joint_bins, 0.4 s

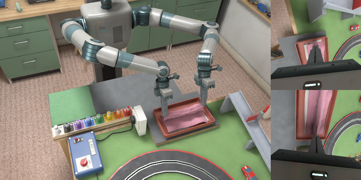R joints 109 -5 -113 73 -86 67 -12, 718 126 89, 37 0 -93, 93 -1 37, 2. L joints 89 53 -81 96 75 -81 -47, 719 364 87, 37 0 -93, 93 0 37, 2. Torso joints 560. Camera 1376 -290 1130, -62 23 -75, 33 94 1

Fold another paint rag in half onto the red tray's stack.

136 131 131 147 128 130 142 3 131 137 131 145 131 121 136 4 128
